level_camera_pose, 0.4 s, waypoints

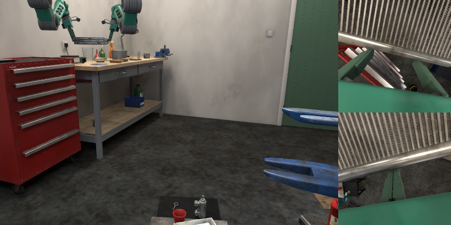R -459 2 2106, -30 95 -7, -23 -1 97, 0. L -703 -11 2044, 29 96 7, 24 0 -97, 104. Base. Camera 830, 0 26 97, 100 -1 0
R385501776470595493477499597000 L324497761529596507524500403104 B500500500

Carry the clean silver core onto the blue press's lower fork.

R382499775467594492476500597000 L327496762533594508524500403104 B444497408
